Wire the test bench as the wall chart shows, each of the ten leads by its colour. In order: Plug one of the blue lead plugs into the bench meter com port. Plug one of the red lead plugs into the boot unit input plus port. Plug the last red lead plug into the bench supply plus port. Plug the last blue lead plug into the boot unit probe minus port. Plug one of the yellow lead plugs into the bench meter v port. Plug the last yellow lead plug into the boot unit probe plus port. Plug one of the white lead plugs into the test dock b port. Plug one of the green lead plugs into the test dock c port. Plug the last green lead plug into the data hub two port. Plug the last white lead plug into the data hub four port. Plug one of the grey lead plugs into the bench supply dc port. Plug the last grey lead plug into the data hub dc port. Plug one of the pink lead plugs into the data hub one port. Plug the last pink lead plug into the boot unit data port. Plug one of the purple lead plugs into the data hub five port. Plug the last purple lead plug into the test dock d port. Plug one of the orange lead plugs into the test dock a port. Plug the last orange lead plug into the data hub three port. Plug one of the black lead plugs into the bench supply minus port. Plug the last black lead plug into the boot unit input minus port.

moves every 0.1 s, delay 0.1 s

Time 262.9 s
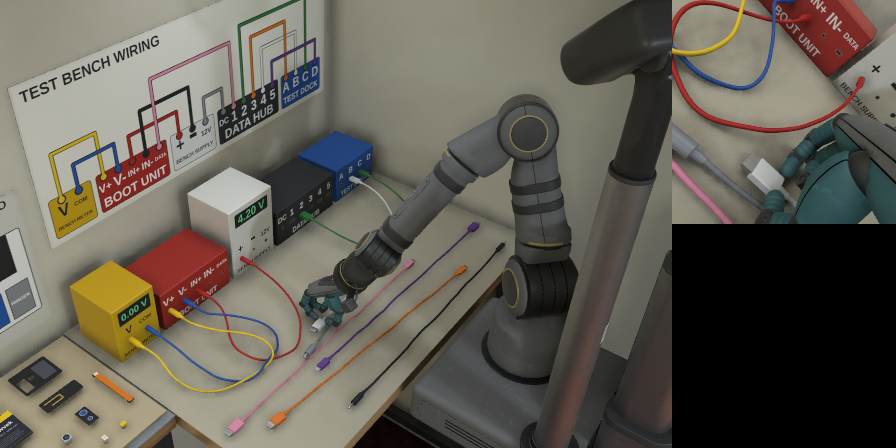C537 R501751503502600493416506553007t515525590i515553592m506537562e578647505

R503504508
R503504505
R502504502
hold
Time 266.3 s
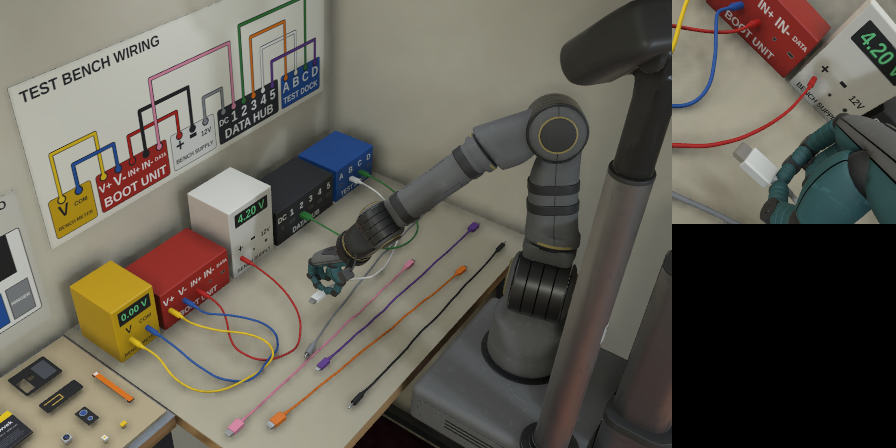C537 R504735511500600493426505567000t515533590i516544591m506538552e593646504

R518434549500537501500e527506509
R520440554500542500500e514501498
R520453557501544500500t503519487i504482486m500500501e499496488
R519467559501545500500t503517489i504484489e485492481
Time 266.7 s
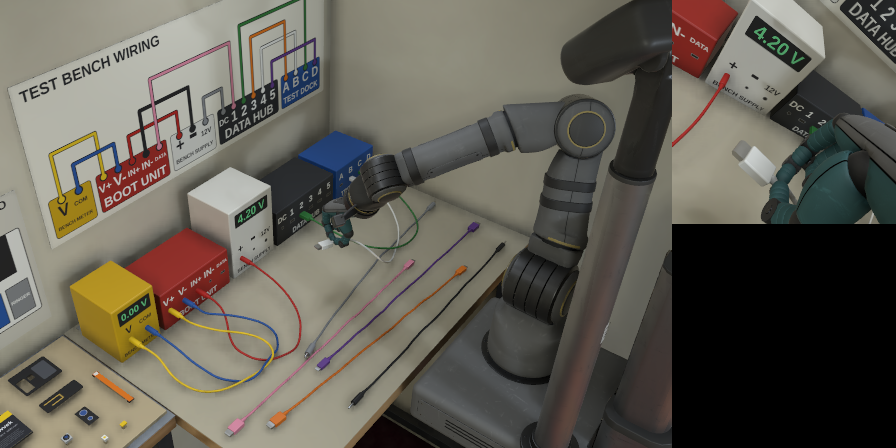C537 R509715526496600493456505590000t514533590i516544591m506538552e600647505

R517486560501545500500t502515491i503486490m500499502e470489471
R516501559501545499500
R514511553502540500500e431491432
R511516545503533501500t503514492i503487491m500500502e423500429
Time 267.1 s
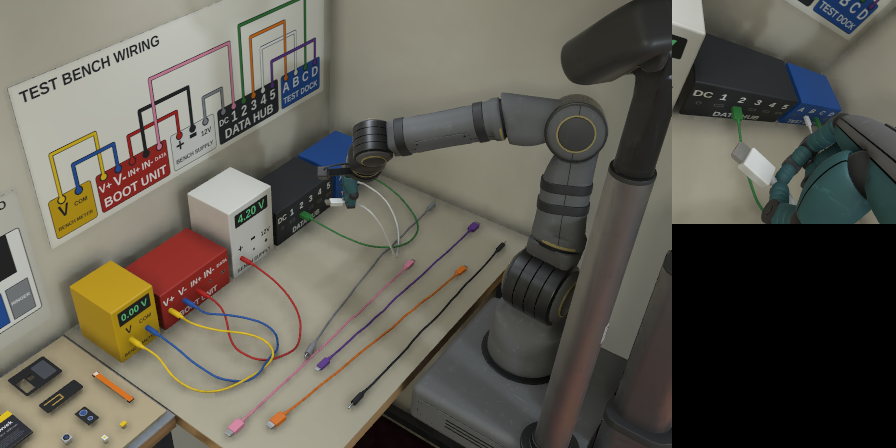C537 R514712543495600494501506600000t514533590i516544592m506537554e588643493

R508519539503527501500e425511444
R506525536502524501500t503515491i503486490
R506538539501526500500
R508552544501530500500t503516490i503485489
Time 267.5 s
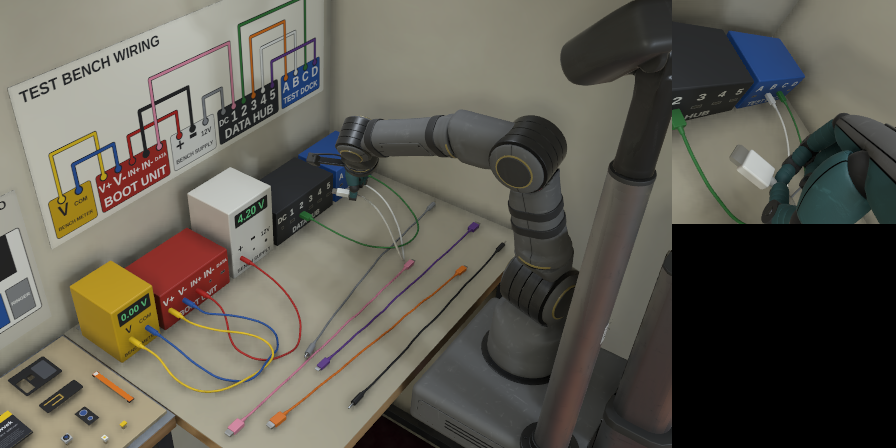C537 R516716554493600499528503596000t514533591i516544592m506537556e571645480

R508558544501530500500
R508556540501527500500t504517489i504484488
R506541528501519500500
R504524516t504518488i504483487m500500499
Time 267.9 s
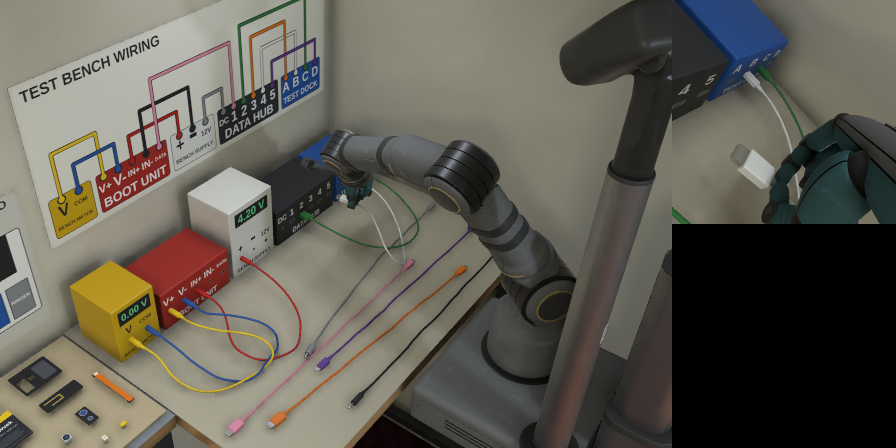C537 R518731567493600501555502583000t514533591i516544592m506537556e550657482

hold
Rt504519487i504483486
R501500501500500501500t504517489i504484488m500500498
Rt503513492i503488492
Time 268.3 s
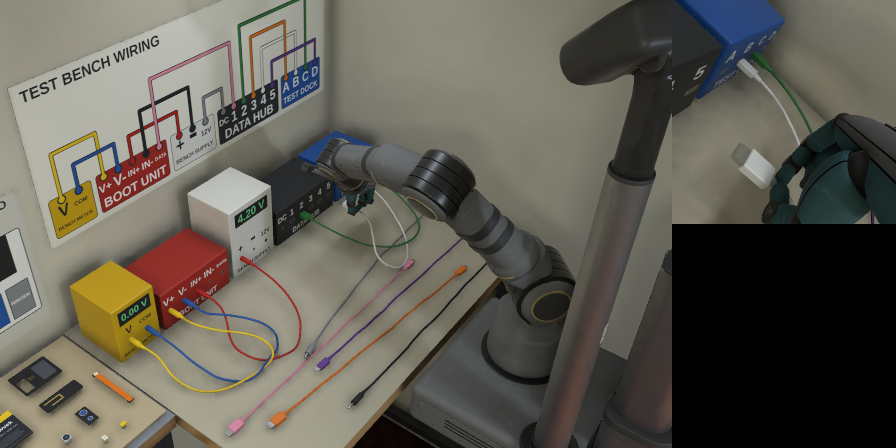C537 R519738571494600503563502578000t514533591i516544592m506537555e545661485

Rt503512493m500501498
R500500501
R495503504500502499500
R488508509500504497500
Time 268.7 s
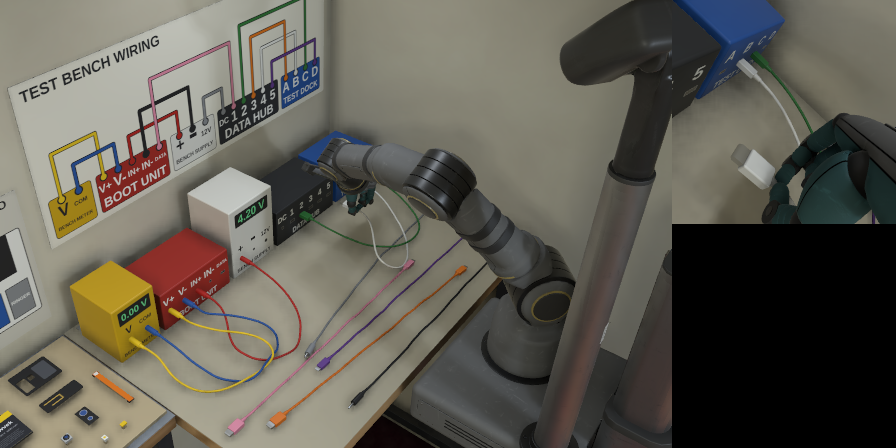C537 R519738571493600503563502578000t513533591i516544592m506538553e545661485

R480513516499506496500
R474517521499508495500t503513492
R475516520498507496500t503516490i503486490
R479512517t504518488i504484488
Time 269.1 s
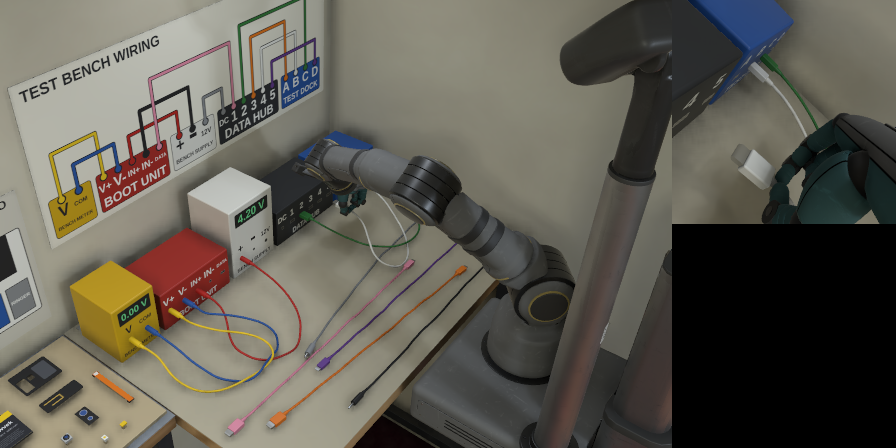C537 R513741575497600502568500573000t513533591i516544592m506538553e537670491

R486507512t504520486i504482485
R490503509t505522484i505480483
R493501506t505524482i505479481
R494499505t505521484i505481483
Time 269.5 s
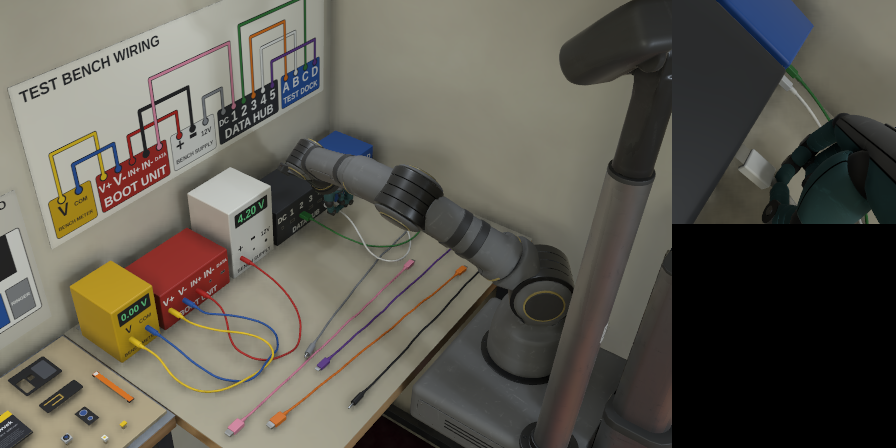C537 R509744579499600501570500571000t513533591i516544592m506538553e535675495

R495499504t504518488i504484487m500500499
R496498504t503513491i503487491
R496498504t503512492i503488492
R495497504t503514491i503486491
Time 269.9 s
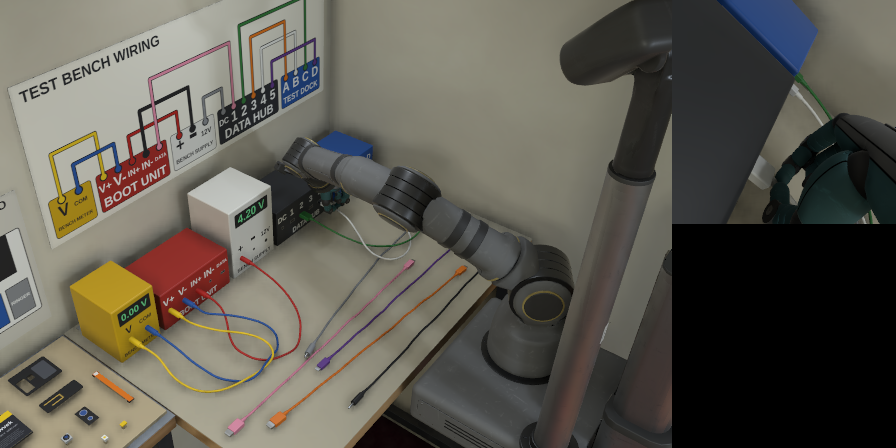C537 R507743580499600501570500571000t513533591i516544592m506538552e535676497

Rt504517489i504484488
R496498503t505519487i504482486m500500501
Rt506521484i505480483
Rt506523482i505479481
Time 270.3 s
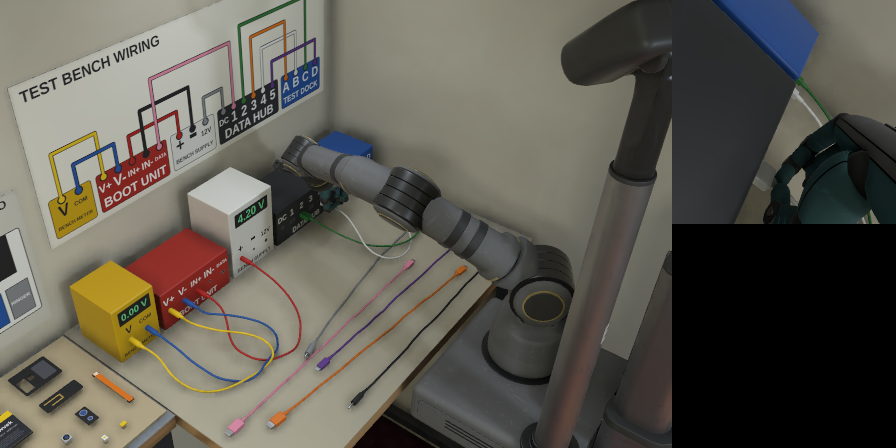C537 R506743580499600501570500571000t513533591i516544592m506538552e535677498

R498499502i506478480
Rt507524481
hold
R496499502501503500500
R494498502501506500500
R492499503500507500500
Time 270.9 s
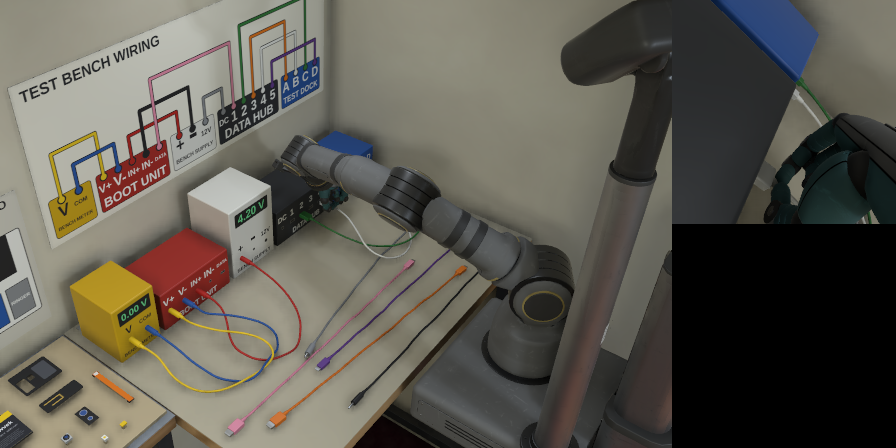C537 R506743580499600501570500571000t512533591i516544593m506538553e535677497

R491499504
R491500505
R492500505
R492499505
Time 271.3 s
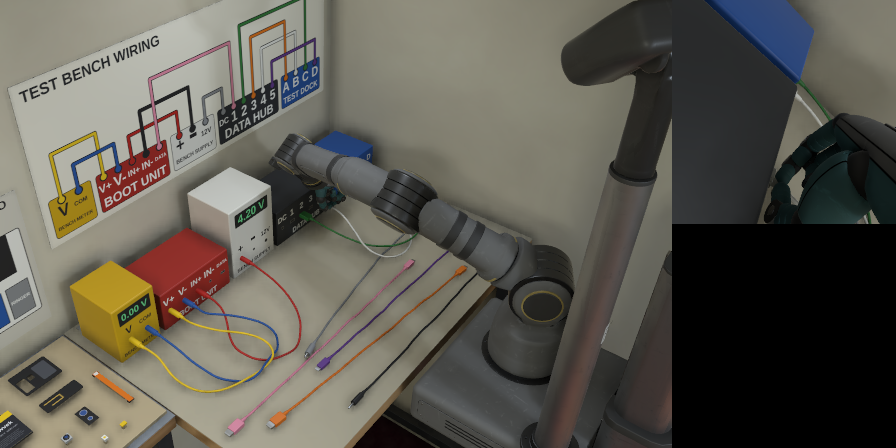C537 R505743580500600501575499567000t512534591i516545593m506538553e534680500

hold
R495500503501498501500
R499500501501496501500t508523481i506477479
R502500500500494500500
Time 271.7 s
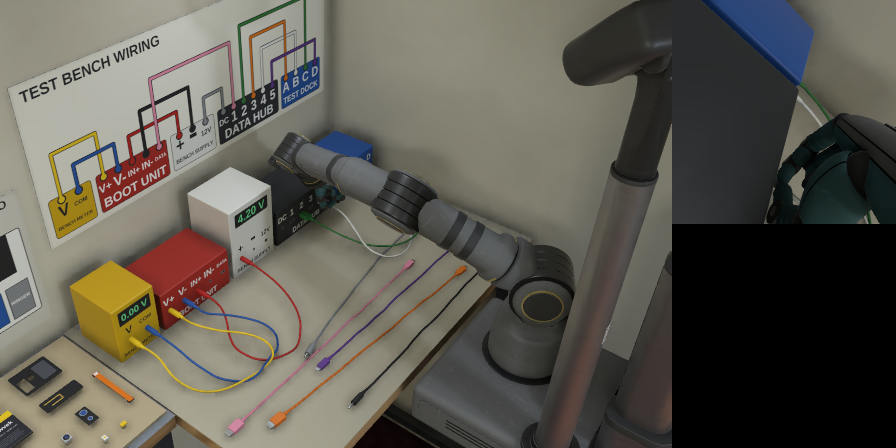C537 R505742581499600501575500567000t511535591i516545593m506538553e534680500

R504500499500493500500
hold
R503500499
hold
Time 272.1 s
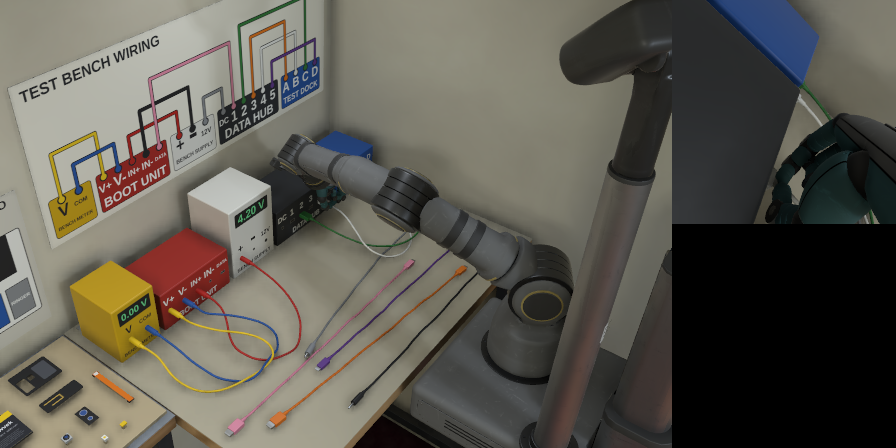C537 R505743581499600502570500571000t512534591i516544593m506538553e535677498

hold
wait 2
Rt506519485i505481483m500499502
Rt504507494i502493493m500499505
Rt503496499i500504498m499500506
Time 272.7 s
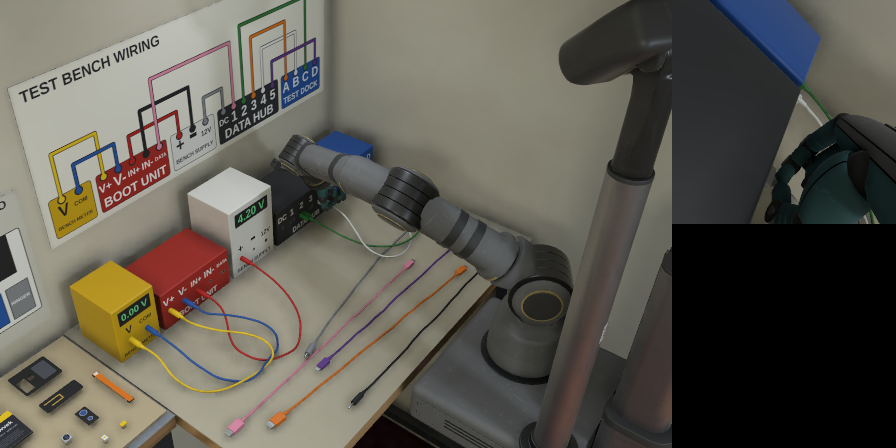C537 R505743581499600502570500571000t512534591i516544593m506537554e535677498

Rt502494500i499507499m499499508
Rt502493500i499507500
Rm500499503
Rt500499500i500501500m500500501
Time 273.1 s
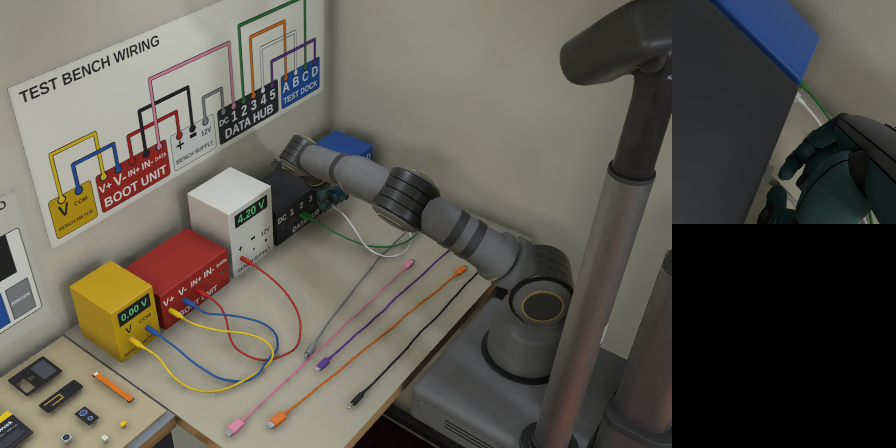C537 R506743581499600502570500571004t515527590i515551591m505536562e535677498

hold
R501499500
R501497500
R503489498
R505480495500499500500
R505474484500492500500
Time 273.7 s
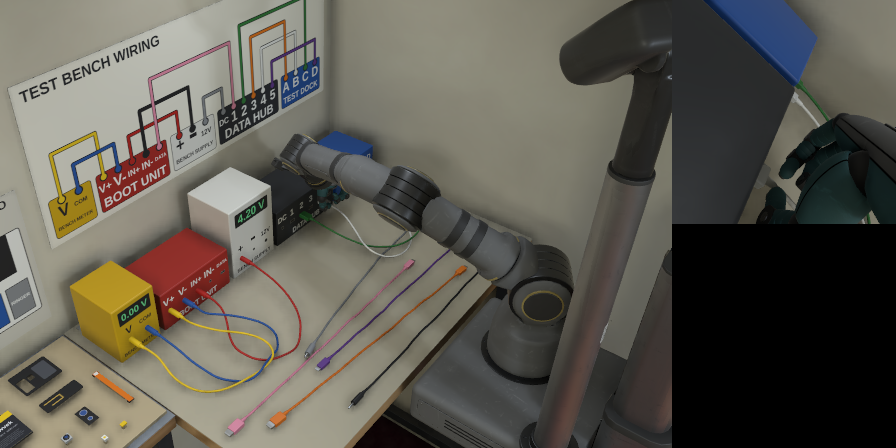C537 R506740580499600502570500571004t515528590i515551591m505536562e535675497

R504472470500483500500
R501475454499473501500
R499479442499465501500
R497484435499460501500
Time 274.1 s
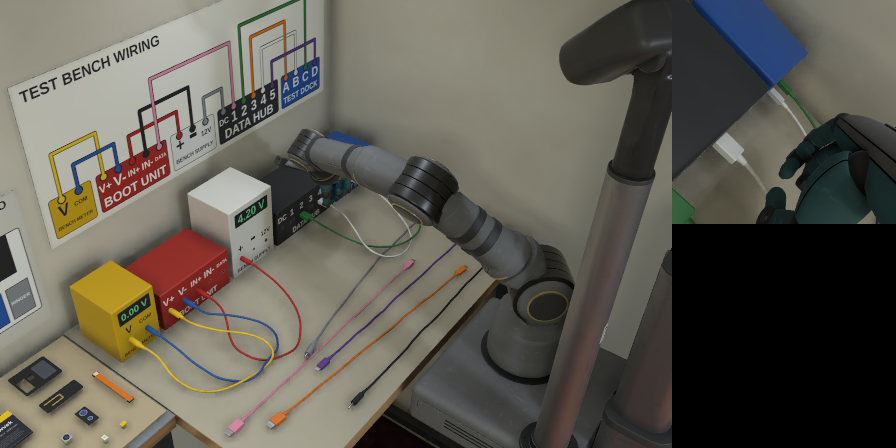C537 R507733571498600502556500583004t515528590i515551591m505536562e540667489

R496488431499457500500
R495492431498456500500
R495495430498456500500
R494499431498456500500
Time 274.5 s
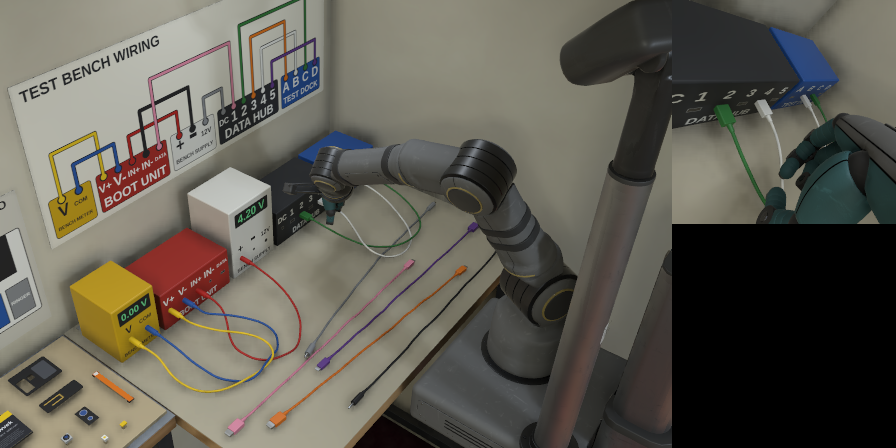C537 R505729548497600500509501600004t515528590i515551591m505536562e562649476

R494502431498457500500
R494506431497456500500
R494508431497456500500
R493511431497456500500
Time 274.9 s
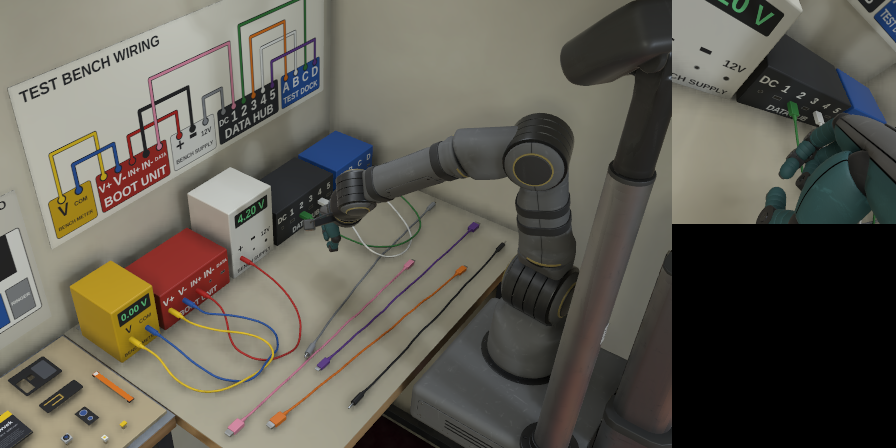C537 R504729529497600497470502595004t515528590i515551591m505536562e578644481

R493512431498456500500
R492515431498456500500
R492517432498457500500
R493518439498461499500e496500503
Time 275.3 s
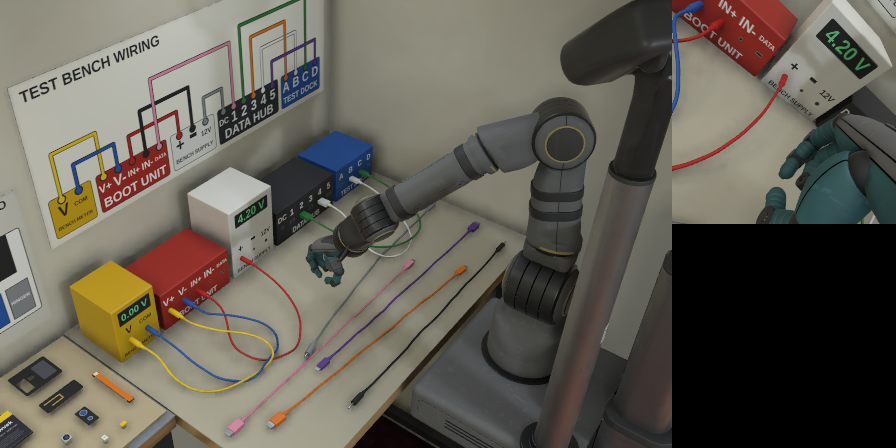C537 R502734505500600494426504567004t515528590i515551591m505536562e589643494

R494517449498467499500
R496512465499477500500
R498507481499487500500
R499502492499494500500
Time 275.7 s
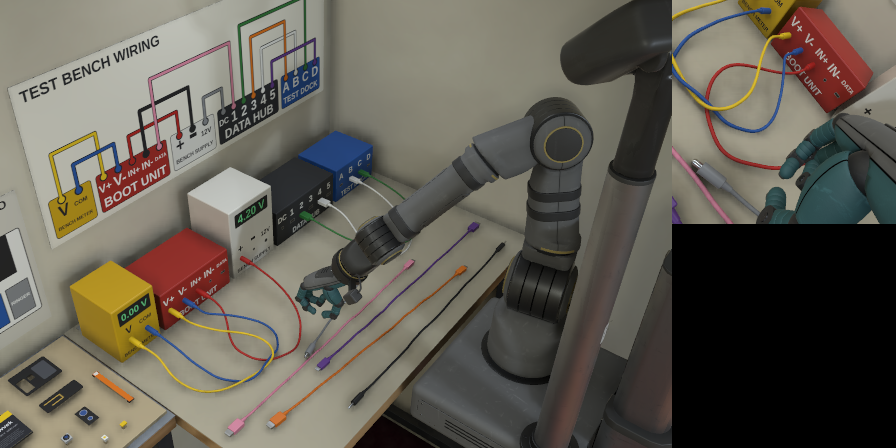C537 R501739492503600494410505543004t515528590i515551591m505536562e587643493

hold
hold
hold
R498509497
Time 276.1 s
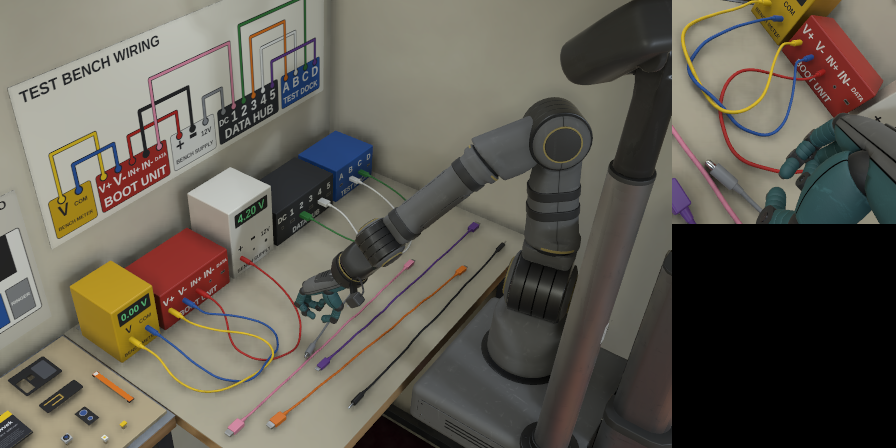C537 R501739491503600493409505541004t515528590i515551591m505536562e587643493

R495518492
R492525489
R490527489500501500500
R492526493
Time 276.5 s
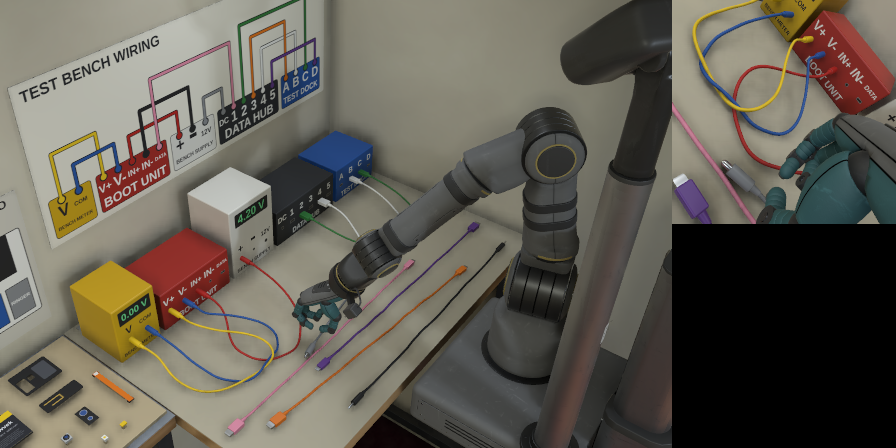C537 R499744488503600493409506541004t515528590i515551591m505536562e582643484

R496524497
R499518499
R499511501
R497505502
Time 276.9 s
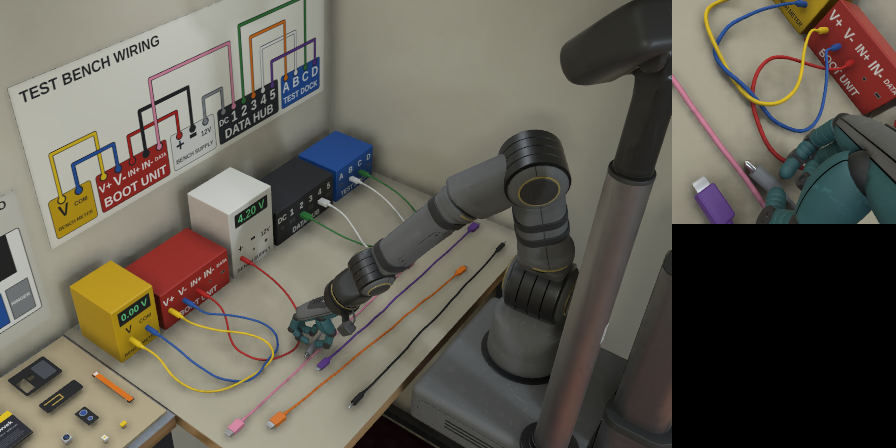C537 R498751487503600493409506542004t515528590i515551591m505536562e574646472

R495502504
R497501507
R500501509
R502502508
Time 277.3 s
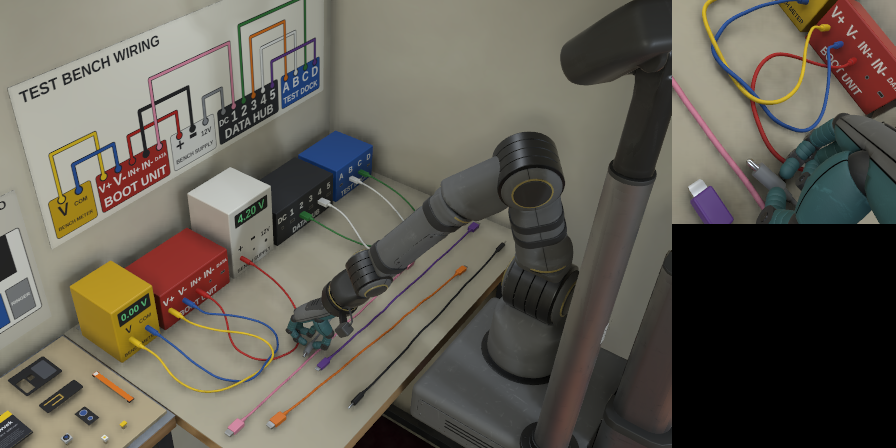C537 R497751488503600493409506542004t515528590i515551591m505536562e573646472

R503503505
hold
hold
R501501501i500500501
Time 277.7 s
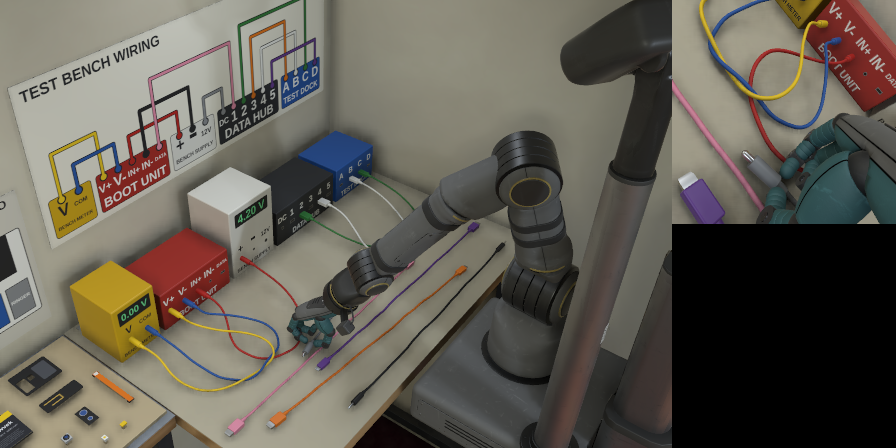C537 R497752489503600493409505542004t515528590i515551591m505536562e572646472

hold
Ri499500501
hold
hold
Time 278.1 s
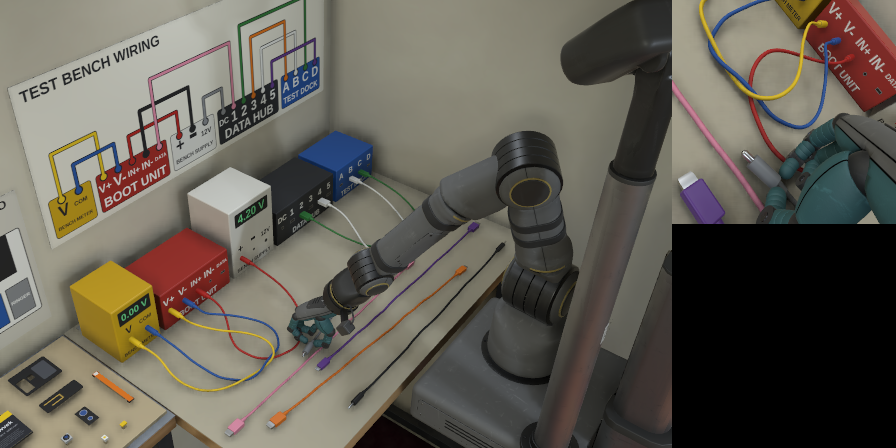C537 R497752489503600493409505542003t515528590i515551592m505536562e572646472

Rt500502500i500498500
Rt500505500i501495500
hold
Ri501495500
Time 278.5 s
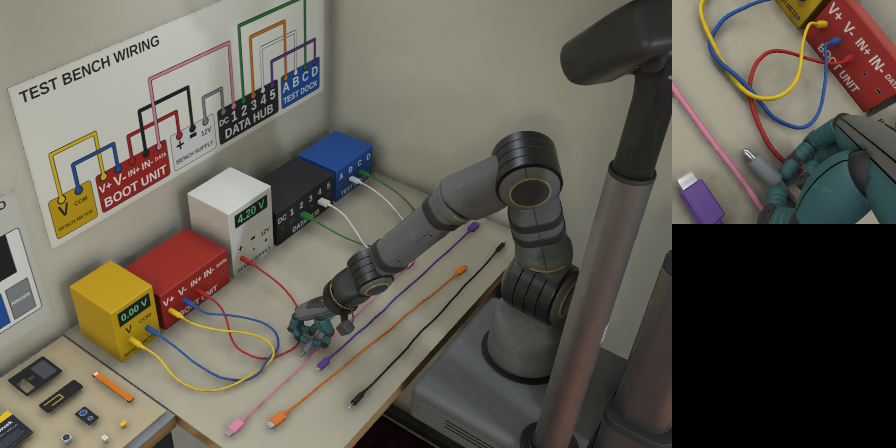C537 R497752490503600493409505542000t515531590i515549592m505536562e572646472

Rt500498500i500494499
R501502500t501506496i501492495m500500499
Rt502516490i503484489m500500497
Rt504523483i505480482
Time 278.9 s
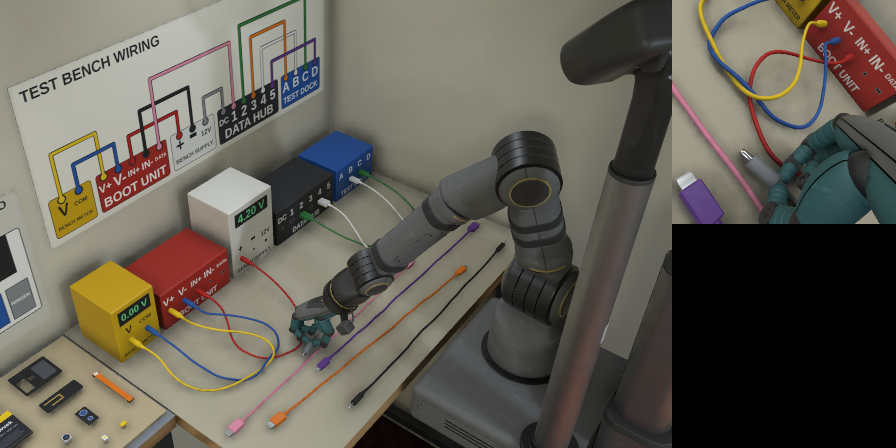C537 R497752490503600493409505542000t515533589i516545591m505536561e572646472

Rt504521485i505481485m500500497
Rt504521485m500500497
hold
R501502500i505480485m500500497
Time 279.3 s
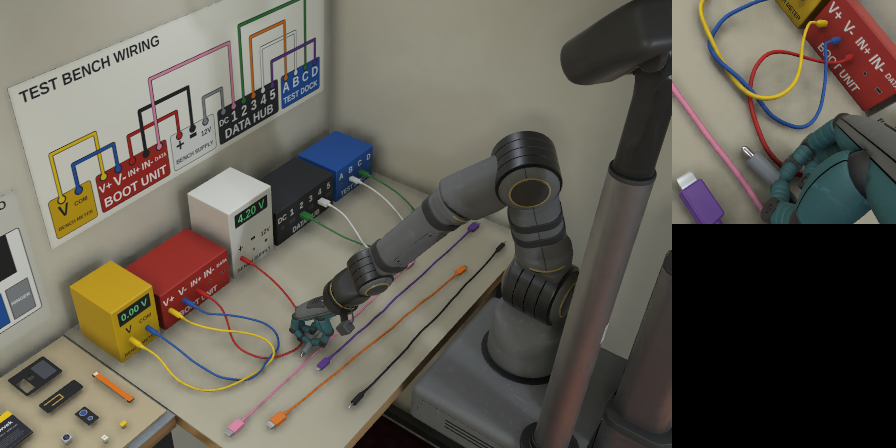C537 R497752490503600493409505542000t515534589i516545591m505536557e572646472

Rt504521484i505480484
R501498500500500500500
R501493501m500500498
R501484503500503500500
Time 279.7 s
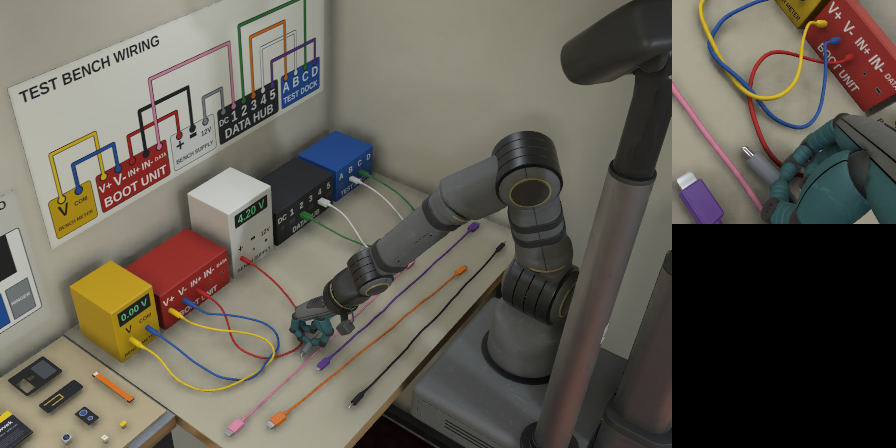C537 R497752489503600493409505542000t515534589i516545591m505536555e572646472

R500475507500507499500
R499471516499517499500m500501499
R498470526498528498500
R497472534498537498500
